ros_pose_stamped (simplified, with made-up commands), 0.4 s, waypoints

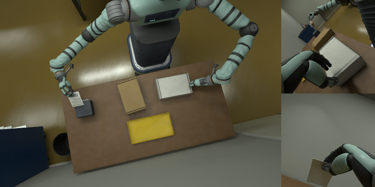R 435 -593 926, 80 41 -44, 55 -19 81, 0, tips 13 36 103, 17 44 105, 3 48 104. L 520 148 843, -2 -3 -100, -1 100 -2, 30, tips 13 -18 104, 17 -61 105, 4 -60 105. Base. Camera 661 -240 1975, -14 3 -99, 22 98 0
right_pose: {position: {x: 0.4349, y: -0.5932, z: 0.9262}, orientation: {x: 0.587, y: 0.613, z: 0.501, w: 0.171}}
right_gripper: {position: 0.0000}
right_thumb: {thumb_x: 0.0130, thumb_y: 0.0360, thumb_z: 0.1033}
right_index: {index_x: 0.0174, index_y: 0.0441, index_z: 0.1049}
right_middle: {middle_x: 0.0030, middle_y: 0.0480, middle_z: 0.1043}
left_pose: {position: {x: 0.5197, y: 0.1477, z: 0.8430}, orientation: {x: 0.006, y: -1.000, z: 0.012, w: 0.012}}
left_gripper: {position: 0.0296}
left_thumb: {thumb_x: 0.0130, thumb_y: -0.0184, thumb_z: 0.1041}
left_index: {index_x: 0.0174, index_y: -0.0609, index_z: 0.1049}
left_middle: {middle_x: 0.0035, middle_y: -0.0603, middle_z: 0.1049}
base: {forward: 0.0000, left: 0.0000, turn_left: 0.000}

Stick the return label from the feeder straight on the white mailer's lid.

right_pose: {position: {x: 0.4310, y: -0.5930, z: 0.9278}, orientation: {x: 0.586, y: 0.612, z: 0.502, w: 0.172}}
right_thumb: {thumb_x: 0.0132, thumb_y: 0.0413, thumb_z: 0.1012}
right_index: {index_x: 0.0175, index_y: 0.0378, index_z: 0.1018}
right_middle: {middle_x: 0.0032, middle_y: 0.0463, middle_z: 0.1038}
left_pose: {position: {x: 0.5161, y: 0.1479, z: 0.8451}, orientation: {x: 0.006, y: -1.000, z: 0.013, w: 0.010}}
left_gripper: {position: 0.0297}
left_thumb: {thumb_x: 0.0131, thumb_y: -0.0183, thumb_z: 0.1041}
left_middle: {middle_x: 0.0035, middle_y: -0.0597, middle_z: 0.1050}
base: {forward: -0.0421, left: 0.0000, turn_left: 0.005}
